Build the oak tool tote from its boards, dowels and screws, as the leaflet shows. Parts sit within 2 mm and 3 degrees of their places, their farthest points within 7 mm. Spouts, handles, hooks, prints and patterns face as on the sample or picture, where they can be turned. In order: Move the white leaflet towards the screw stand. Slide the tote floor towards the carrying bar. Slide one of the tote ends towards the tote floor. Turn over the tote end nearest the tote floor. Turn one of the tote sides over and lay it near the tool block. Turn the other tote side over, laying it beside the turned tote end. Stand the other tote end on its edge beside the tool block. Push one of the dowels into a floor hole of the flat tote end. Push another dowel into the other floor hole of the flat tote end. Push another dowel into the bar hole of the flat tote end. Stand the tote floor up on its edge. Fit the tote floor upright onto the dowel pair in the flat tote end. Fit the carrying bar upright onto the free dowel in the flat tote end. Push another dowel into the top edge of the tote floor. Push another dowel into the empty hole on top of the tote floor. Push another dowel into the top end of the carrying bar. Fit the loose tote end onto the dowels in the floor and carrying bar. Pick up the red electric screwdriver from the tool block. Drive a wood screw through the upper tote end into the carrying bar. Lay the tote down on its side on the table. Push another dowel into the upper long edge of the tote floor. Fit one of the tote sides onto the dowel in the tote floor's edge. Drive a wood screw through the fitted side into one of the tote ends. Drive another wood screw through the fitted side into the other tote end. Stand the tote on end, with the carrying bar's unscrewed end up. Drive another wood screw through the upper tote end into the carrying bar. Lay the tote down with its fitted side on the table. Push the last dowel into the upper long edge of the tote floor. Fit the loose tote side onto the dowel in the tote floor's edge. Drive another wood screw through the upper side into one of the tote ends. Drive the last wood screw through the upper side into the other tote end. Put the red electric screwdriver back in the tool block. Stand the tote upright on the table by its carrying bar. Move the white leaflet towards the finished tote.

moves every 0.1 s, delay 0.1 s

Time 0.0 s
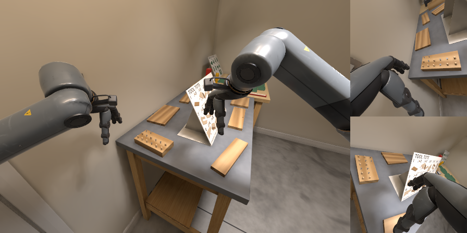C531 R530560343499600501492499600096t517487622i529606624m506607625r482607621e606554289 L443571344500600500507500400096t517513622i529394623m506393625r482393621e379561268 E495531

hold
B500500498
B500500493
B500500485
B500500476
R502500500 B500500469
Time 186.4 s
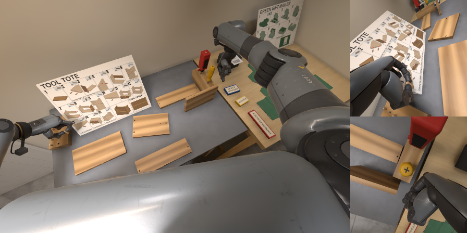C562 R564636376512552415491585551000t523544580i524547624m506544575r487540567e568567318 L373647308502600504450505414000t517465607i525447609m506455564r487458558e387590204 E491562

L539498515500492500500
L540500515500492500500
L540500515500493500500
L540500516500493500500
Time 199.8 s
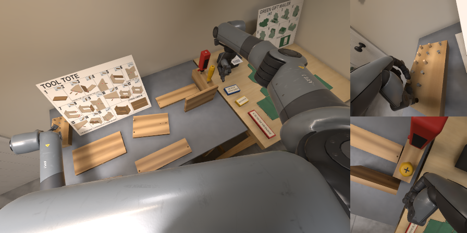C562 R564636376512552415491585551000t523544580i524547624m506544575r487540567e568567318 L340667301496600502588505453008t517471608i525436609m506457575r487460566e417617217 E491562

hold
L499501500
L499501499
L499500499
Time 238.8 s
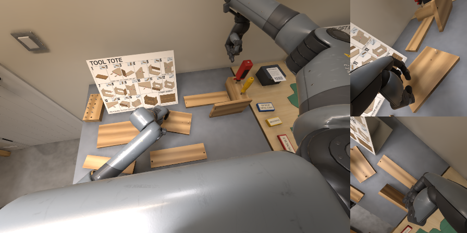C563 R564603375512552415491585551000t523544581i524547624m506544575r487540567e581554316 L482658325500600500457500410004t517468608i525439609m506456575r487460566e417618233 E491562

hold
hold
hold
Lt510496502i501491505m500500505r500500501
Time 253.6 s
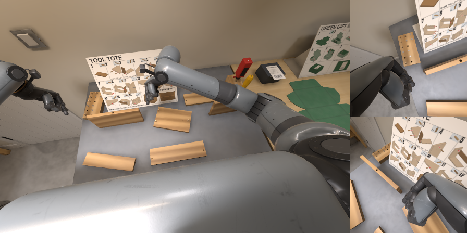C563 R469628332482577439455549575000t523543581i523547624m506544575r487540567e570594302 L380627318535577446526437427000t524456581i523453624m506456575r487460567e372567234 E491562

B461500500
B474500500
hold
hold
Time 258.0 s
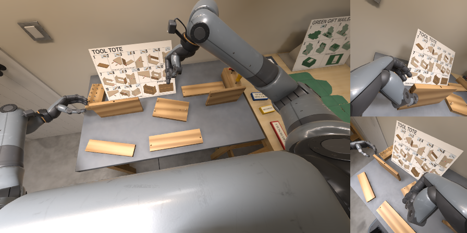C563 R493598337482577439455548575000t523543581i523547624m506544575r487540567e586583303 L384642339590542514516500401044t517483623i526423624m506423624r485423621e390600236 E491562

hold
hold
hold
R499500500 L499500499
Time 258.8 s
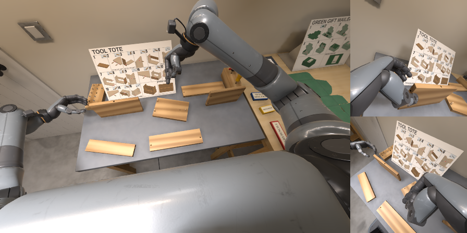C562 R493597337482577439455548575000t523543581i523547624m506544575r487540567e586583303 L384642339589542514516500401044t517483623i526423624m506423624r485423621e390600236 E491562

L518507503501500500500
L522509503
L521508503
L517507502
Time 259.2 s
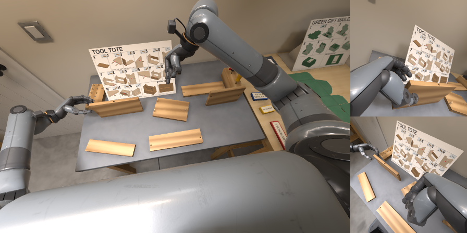C562 R493597337482577439455548575000t523543581i523547624m506544575r487540567e586583303 L391645340590542515516501401044t517483623i526423624m506423624r485423621e392602234 E491562

R500500500 L514507502e502502498
L508504501
hold
L500500500
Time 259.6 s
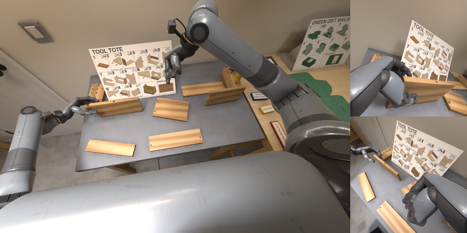C563 R493598337482577439455548575000t523543581i523547624m506544575r487540567e586583303 L396647340590542515516501401044t517483623i526423624m506423624r485423621e393603233 E491562

hold
Lt500497500i500502500m500502500r500503500
Lt500495500i500504500m500505500r500505500
Li500504500r500505500
Lt500496500i500504500m500505500r500505500
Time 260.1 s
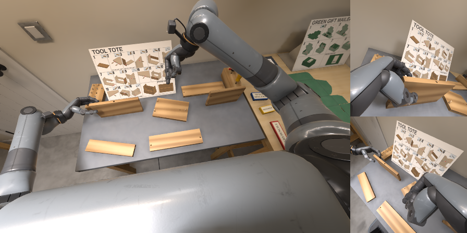C562 R493598337482577439455548575000t523543581i523547624m506544575r487540567e586583303 L396647340590542515516501401038t517480623i526426624m506426624r485426621e393603233 E491562

Lt500497500i500504500m500505500r500505500
Lt500497500i500504500m500505500r500505500
Lt500497500i500504500m500505500r500505500
Lt499497500i500504500m500505500r500505500
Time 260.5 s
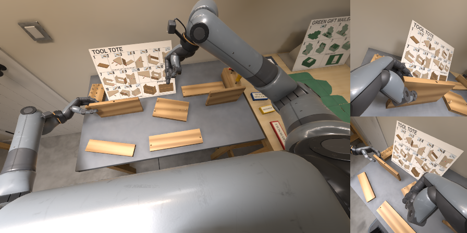C562 R493598337482577439455548575000t523543581i523547624m506544575r487540567e586583303 L396647341590542515516501401029t517477623i526431624m506432624r486433621e393603233 E491562

Lt499497500i500504500m500505500r500505500
Lt500496500i500504500m500505500r501506500
Lt500496500i500504500m500505500r501506500
Lt500496500i500504500m500505500r501506500
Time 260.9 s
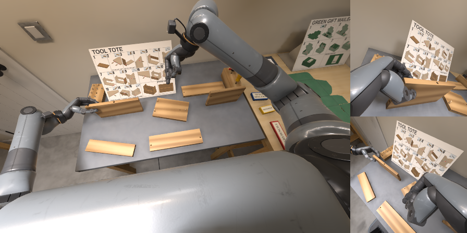C563 R493598337482577439455548575000t523543581i523547624m506544575r487540567e586583303 L396647341590542515516501401019t517473623i525436624m506438624r486439621e393603233 E491562

Lt500496500i500504500m500505500
Lt500501500i500504500m500502500r500500499
Li500504500m500499500
Li500504500
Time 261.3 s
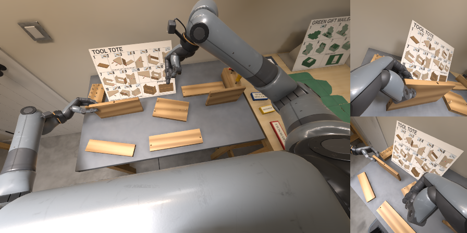C563 R493598337482577439455548575000t523543581i523547624m506544575r487540567e586583303 L396647341590542515516501401015t517472624i525441625m506442625r486442621e393603233 E491562

Li500505500
Lt501490498i500504499m500503499r500501500
Lt503473491i499511494m500508496r500503499
Lt505460482i498520490m500512494r500505498
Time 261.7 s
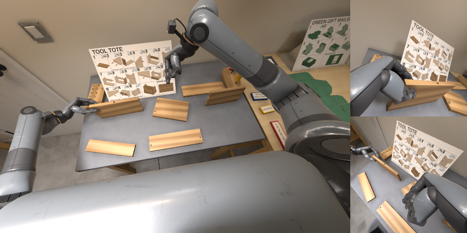C562 R493598337482577439455548575000t523543581i523547624m506544575r487540567e586583303 L396647341590542515516501401012t517471623i524443625m506442624r486442621e393603233 E491562

Lt506459479i498524488m500513494r500505498
Lm500513494
hold
L500499500500501501500i498525488
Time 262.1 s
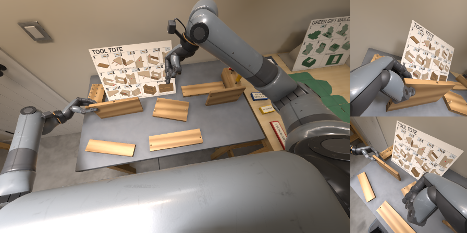C562 R493598337482577439455548575000t523543581i523547624m506544575r487540567e586583303 L396647341590542515516501401010t517468623i524442624m506442624r486442620e393603233 E491562

hold
L501498500
L506491501500500504500
L511483502499500509500
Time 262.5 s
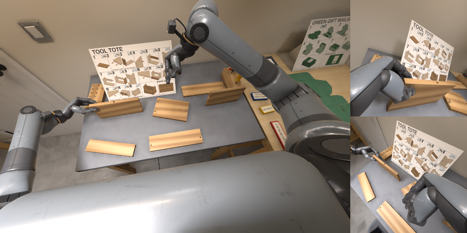C563 R493598337482577439455548575000t523543581i523547624m506544575r487540567e586583303 L396647340589543514515501401010t517468623i524442625m506442624r486442620e393603233 E491562

L515477503498500512500
L517475503498500513500
L518475503498500513500
L518476503498500513500
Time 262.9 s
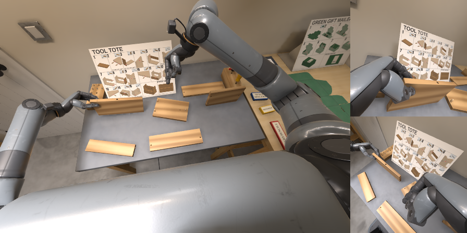C562 R493598337482577439455548575000t523543581i523547624m506544575r487540567e586583303 L402638342580558513515501401010t517468623i524442625m506442624r486442620e389599227 E491562

L518478504498500513500
L520479504498500513500
L521479504498500512500
L522480504498500512500
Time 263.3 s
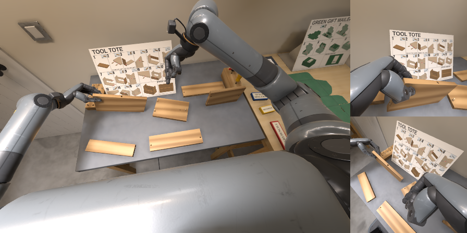C562 R493598337482577439455548575000t523543581i523547624m506544575r487540567e586583303 L410629343567573511515501401010t517468623i524442625m506442624r486442621e383592223 E491562

L523482504498500513500
L524483504498500513500
L526484504498500513500
L526485504498500513500
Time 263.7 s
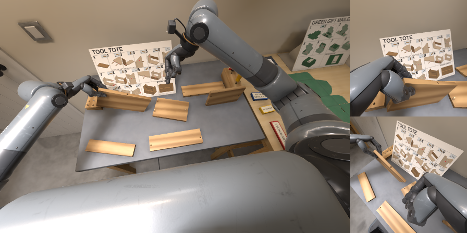C562 R493598337482577439455548575000t523543581i523547624m506544575r487540567e586583303 L419622344553584509515501401010t517468623i524442625m506442624r486442621e380588226 E491562

L527487504498500513500
L527488504498500512500
L528490505498500512500
L528491505498500513500
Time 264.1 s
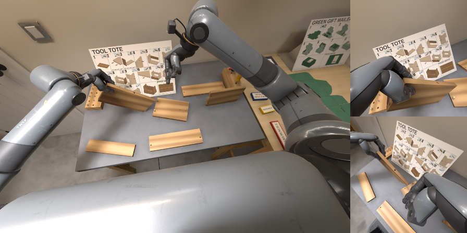C562 R493598337482578440455548575000t523543581i523547624m506544575r487540567e586583303 L430617346536593507515501401010t517468623i524442625m506442624r486442620e381589234 E491562

L529492505498500513500
L529493505498500513500
L529492505498500513500
L529491504498500513500
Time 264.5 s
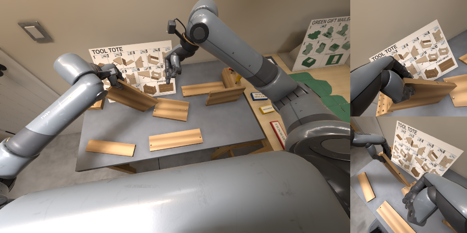C562 R493598337482578440455548575000t523543581i523547624m506544575r487540567e586583303 L441613347517598504515502401010t517468623i524442625m506442624r486442620e384590248 E491562

L530487504498500512500
L530483504498500512500t505462481i498526487m500514493r500505498
L527482504498501511500
L522484503499501509500e515490531
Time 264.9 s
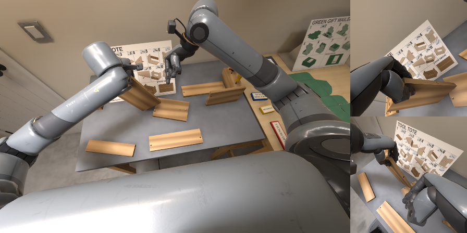C563 R493598337482577439455548575000t523543581i523547624m506544575r487540567e586583303 L453608349499600501515502401010t517468623i524442625m506442624r486442620e391589264 E491562

L512490501499500505500
hold
L499499499500500500500
hold
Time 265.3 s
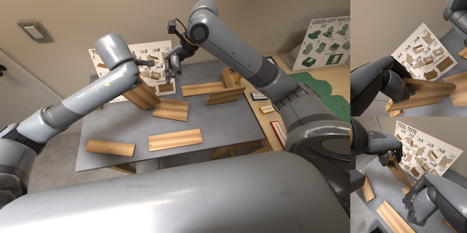C563 R493598337482577439455548575000t523543581i523547624m506544575r487540567e586583303 L457606349493600500515501401010t517468623i524442625m506442624r486442620e395587273 E491562

L501496499500501500500
L503485499501505501500
L504472498502510501500
L504460497502514502500
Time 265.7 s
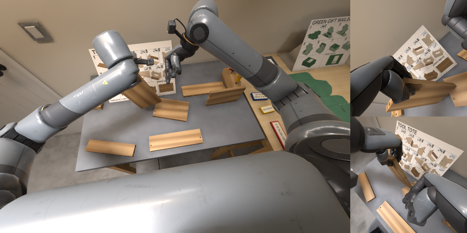C563 R493598337482577439455548575000t523543581i523547624m506544575r487540567e586583303 L458602349492600502510503401010t517468623i524442625m506442624r486442620e395586273 E491562

L504453496502517503500
L505449496502518503500
L506451496503518503500
L506456497503518503500
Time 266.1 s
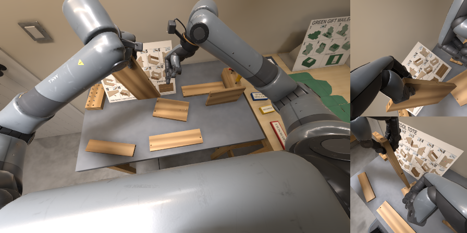C563 R493598337482577439455548575000t523543581i523547624m506544575r487540567e586583303 L459582348489599508485506401010t517468623i524442625m506442624r486442620e393579276 E491562

L505463497503518502500
L505474496503518502500e494488501
L504484496503518503500
L503492497502518503500
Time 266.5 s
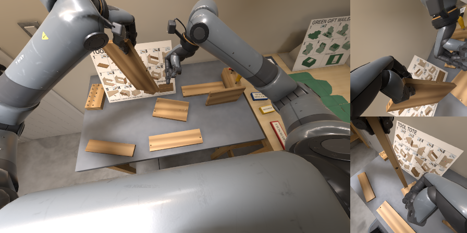C563 R493598337482577439455548575000t523543581i523547624m506544575r487540567e586583303 L461569347488598515459509409010t517468623i524442625m506442624r486442620e391573279 E491562

L504496497502518502500
L504499497503518502500
L504499497503517503500
L504500496503517503500
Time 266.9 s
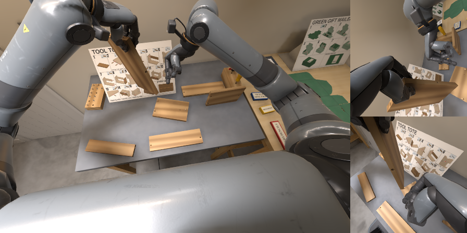C563 R493597337482577439455548575000t523543581i523547624m506544575r487540567e586583303 L463568346489597522436510424010t517468623i524442625m506442624r486442620e389572276 E491562

L504499496503518503500
L504498496503518502500
L504499497503518502500
L504499497503518503500
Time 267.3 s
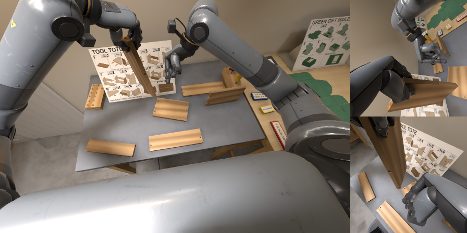C563 R493597337482577439455548575000t523543581i523547624m506544575r487540567e586583303 L465568345492595529418510444010t517468623i524442625m506442625r486442620e388573275 E491562

L504500497503518503500
L504505497503518503500
L504513497503518503500
L503524497503518503500
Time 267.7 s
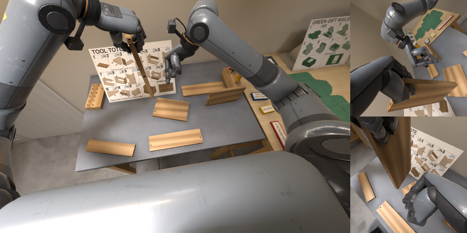C563 R493597337482577439455548575000t523543581i523547624m506544575r487540567e586583303 L467570344496594534405508469010t517468623i524442625m506442625r486442620e388573274 E491562

L503535497503518503500
L503544497503518503500
L503549497503518503500
L503550497503517502500
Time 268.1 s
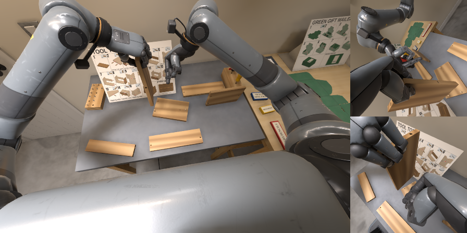C563 R493597337482577439455548575000t523543581i523547624m506544575r487540567e586583303 L468586343502592538400504495010t517468623i524442625m506442625r486442620e388579270 E491562

L503548497503517502500
L503539497503514502500
L502528497502510502500
L501514498501506501500
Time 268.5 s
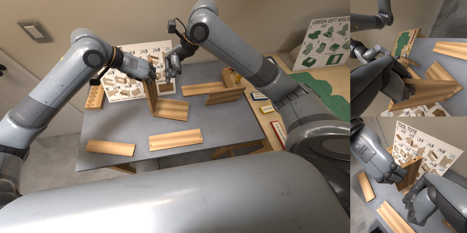C563 R493597337482577439455548575000t523543581i523547624m506544575r487540567e586583303 L470605343508591540402501518010t517468623i524442625m506442625r486442620e389585265 E491562

L500503499501502501500
hold
L500498499
hold
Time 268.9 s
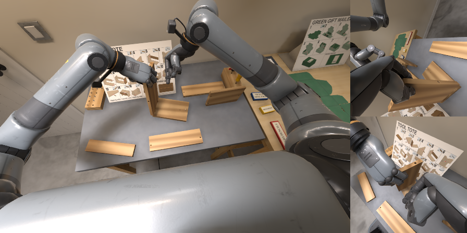C563 R493597337482577439455548575000t523543581i523547624m506544575r487540567e586583303 L470608343509591540402500521010t517468623i524442625m506442625r486442620e389586265 E491562

hold
Li498526486m500515492
hold
L501498499
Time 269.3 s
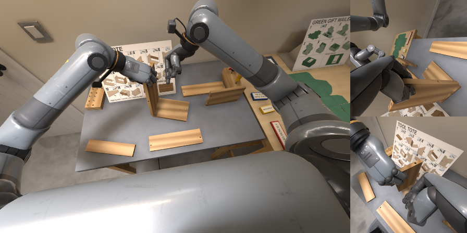C563 R493597337482577439455548575000t523543581i523547624m506544575r487540567e586583303 L470608343508591540402500521009t517468623i524443625m506442625r486442620e389586265 E491562

hold
L500498499
hold
L499499499502500499500
L499500499503500499500
L499501498504500499500
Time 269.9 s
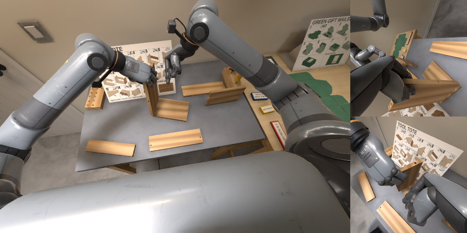C563 R493597337482577439455548575000t523543581i523547624m506544575r487540567e586583303 L470607342509591541402500521009t517468623i524443624m506442625r486442620e389586265 E491562

L499502498505500499500
L499502498505500499500
L499501498505500499500
L499501498
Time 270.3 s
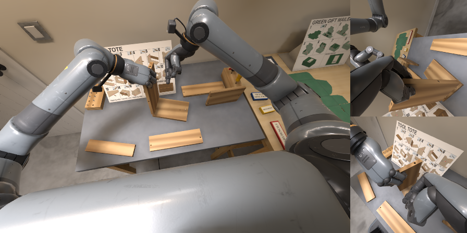C563 R493597337482577439455548575000t523543581i523547624m506544575r487540567e586583303 L469608342510588546402500521009t517468623i524443624m506442625r486442620e388588261 E491562

hold
hold
hold
L501499499502501500500
